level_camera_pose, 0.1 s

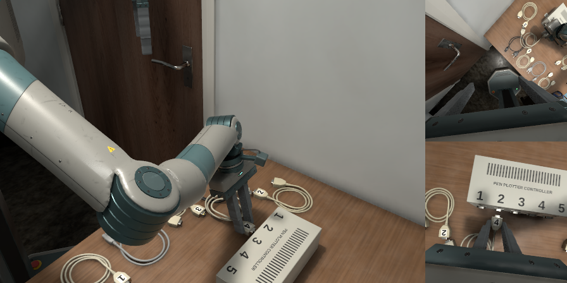R 79 721 679, 22 96 -17, -61 0 -79, 30. L -184 361 997, 0 100 0, 26 0 -96, 128. Camera 763, 0 57 82, 100 0 0
R520680420522596483439500421030 L454590499500600500526500404128

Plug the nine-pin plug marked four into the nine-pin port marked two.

R520680419522596482438500422018
